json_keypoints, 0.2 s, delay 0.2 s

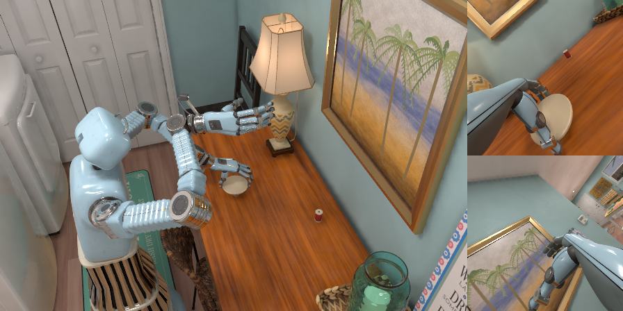R 574 -157 672, 89 46 2, 44 -86 26, 108, tips 16 23 126, 25 155 127, 7 155 127, -11 156 122, -28 156 103. L 575 136 66, 2 0 -100, -98 19 -2, 107, tips 17 -24 126, 36 -146 129, 13 -149 128, -11 -155 122, -28 -154 105. Camera 219 -1213 1431, 19 73 -65, 95 -30 -5
{"right": {"points": [467.2, -212.4, 669.1, 545.3, -101.9, 655.5, 601.8, -211.9, 688.6], "thumb": [16.1, 22.8, 126.3], "index": [24.9, 155.2, 127.3], "middle": [6.5, 155.1, 127.3], "ring": [-11.4, 155.8, 122.5], "little": [-28.0, 155.9, 103.0]}, "left": {"points": [572.8, 136.1, 185.6, 512.7, 147.6, 64.3, 637.8, 124.0, 67.0], "thumb": [16.5, -23.5, 126.3], "index": [35.5, -145.9, 129.2], "middle": [13.5, -148.9, 128.0], "ring": [-11.1, -155.3, 122.1], "little": [-27.6, -153.8, 104.7]}}

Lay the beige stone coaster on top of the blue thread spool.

{"right": {"points": [468.4, -211.1, 668.9, 546.5, -100.6, 655.2, 602.9, -210.6, 688.4]}, "left": {"points": [572.9, 136.9, 187.1, 512.4, 148.2, 65.8, 638.2, 124.7, 68.5], "thumb": [16.5, -19.6, 124.9], "index": [36.2, -150.8, 128.7], "middle": [14.0, -153.8, 127.7], "ring": [-11.1, -160.4, 120.1], "little": [-28.2, -156.9, 102.5]}}
